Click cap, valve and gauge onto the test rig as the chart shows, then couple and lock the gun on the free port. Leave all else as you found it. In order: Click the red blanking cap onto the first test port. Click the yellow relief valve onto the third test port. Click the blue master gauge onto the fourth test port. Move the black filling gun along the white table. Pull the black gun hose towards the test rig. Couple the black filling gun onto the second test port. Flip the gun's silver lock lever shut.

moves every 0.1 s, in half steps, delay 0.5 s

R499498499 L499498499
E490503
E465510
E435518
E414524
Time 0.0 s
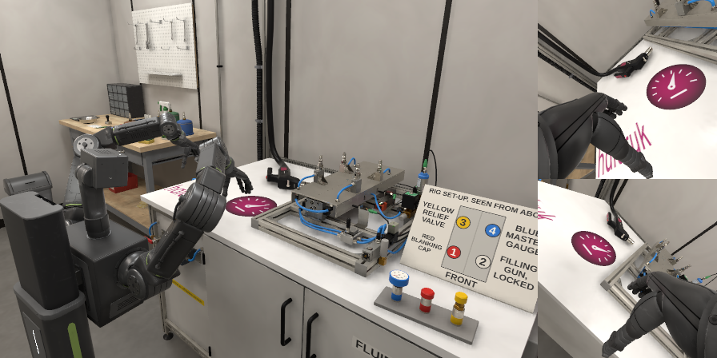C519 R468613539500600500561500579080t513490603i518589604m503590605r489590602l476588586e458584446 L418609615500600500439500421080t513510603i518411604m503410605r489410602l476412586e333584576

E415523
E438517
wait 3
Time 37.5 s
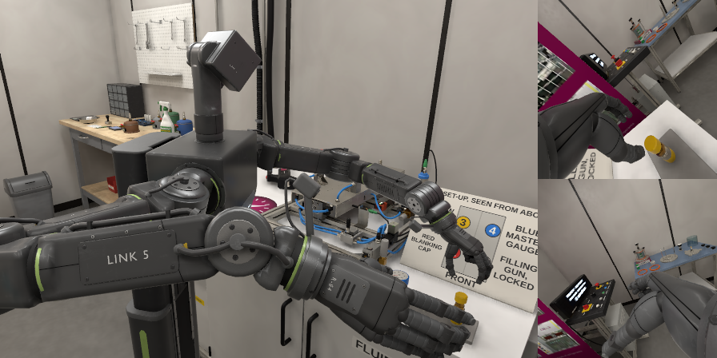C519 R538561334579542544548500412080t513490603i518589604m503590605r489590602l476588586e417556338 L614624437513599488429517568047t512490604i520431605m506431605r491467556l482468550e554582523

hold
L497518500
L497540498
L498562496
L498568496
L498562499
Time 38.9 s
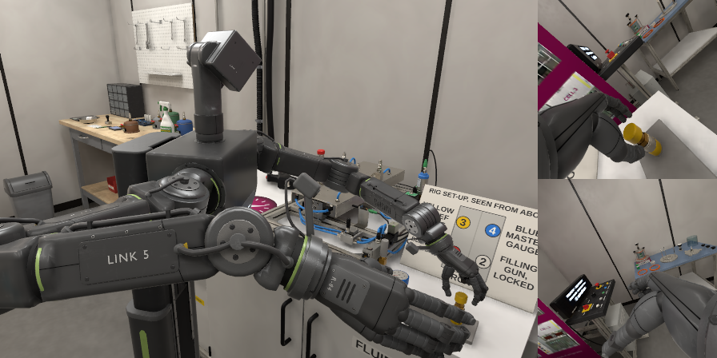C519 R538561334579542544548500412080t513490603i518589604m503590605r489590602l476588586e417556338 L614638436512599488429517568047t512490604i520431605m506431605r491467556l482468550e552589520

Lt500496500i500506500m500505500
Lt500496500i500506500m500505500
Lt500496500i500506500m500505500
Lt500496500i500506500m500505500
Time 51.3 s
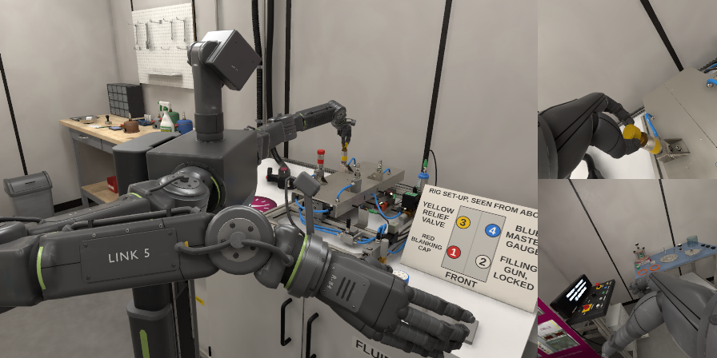C519 R538560334579542544548500412080t513490603i518589604m503590605r489590602l476588586e418556338 L583595650508599513448515416024t511480604i518445606m509441606r492464547l482465543e509564578

Lt501501500i501499500m498499500r500500502l500500503
Lr500500502l500500501
L498484499l500500502
L498460499r500500502
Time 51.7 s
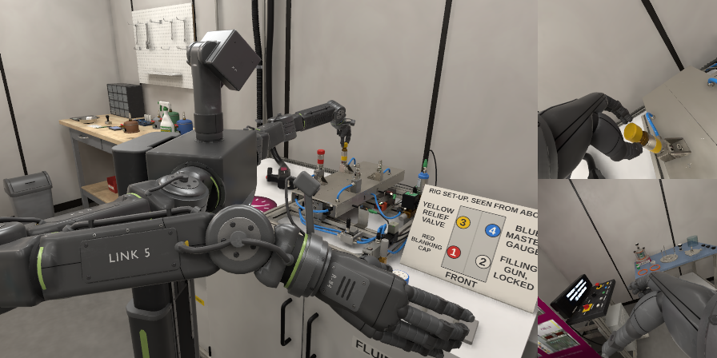C519 R538560334579542544548500412080t513490603i518589604m503590605r489590602l476588586e418556338 L583595651508599513448515416044t512489604i518433605m507432605r492466551l482466546e509564578

L508440483500504500500t500502500i501498500m500498500r500500502
L525436454500512500500
L543448420500520500500t500505500i500495500m500495500
L556468395500528500500
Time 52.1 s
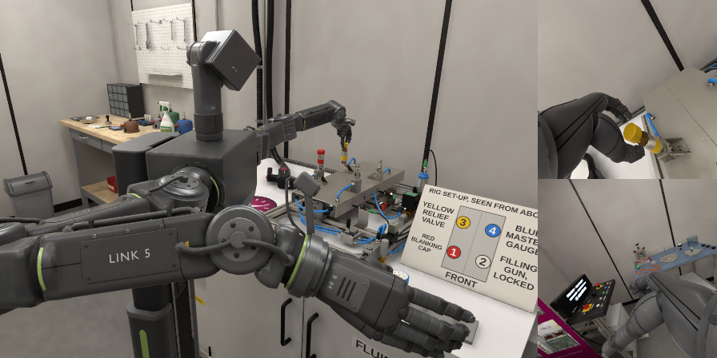C519 R538560334579543544548500412080t513490603i518589604m503590605r489590602l476588586e418556338 L583595650507599513448515416046t513490604i519431605m505431605r492466554l482467549e509564578

L564486381500532500500t500504500i500496500m500496500
L566496375498534499500t500505500i500496500m500496500
L567500370498534499500i500496500m500496500
L564502368498534499500t500504500i500496500m500496500
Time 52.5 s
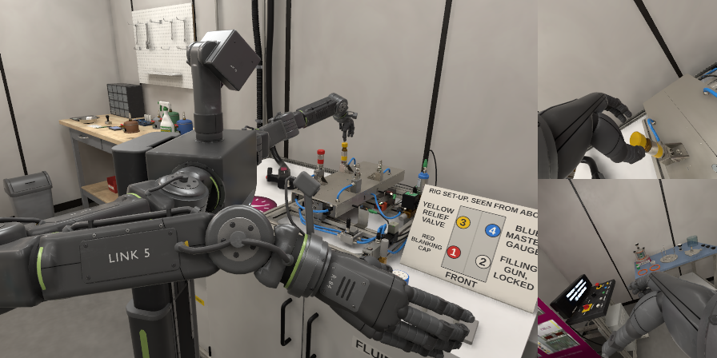C519 R538560334579542544548500412080t513490603i518589604m503590605r489590602l476588586e418556338 L587586645508599513444515419050t513492604i520429605m505429605r492466555l482467550e510563578

L559504364498536499500t500504500i500496500m500497500
L555504363498536499500
L549504362497536500500
L544506361497536500500m500499500
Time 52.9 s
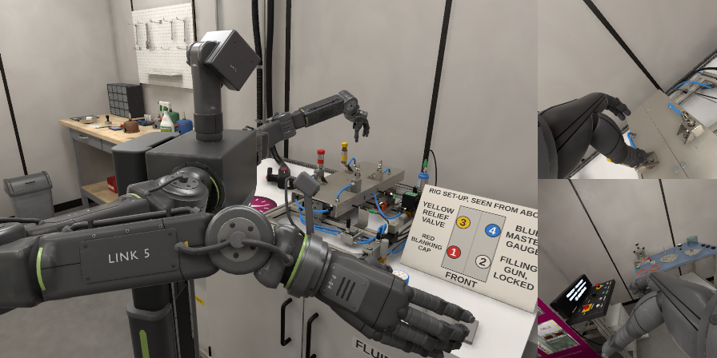C519 R538560334579542544548500412080t513490603i518589604m503590605r489590602l476588586e418556338 L598584625511599512430516430061t513498604i520424605m505423605r492466555l482467550e508563578

L538508359497538500500
Re502500501 L535508356498538499500e519498492
L528510356498538499500
L521510356498538499500
